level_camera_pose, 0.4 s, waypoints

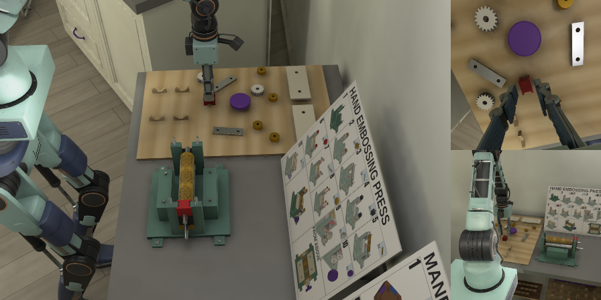R -78 982 1070, -1 100 0, 2 0 -100, 34. Base. Camera 1046, -3 76 65, 100 3 0
R480746518499600500502500400034 B500500500

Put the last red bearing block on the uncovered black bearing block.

R480749518500600500501500400034
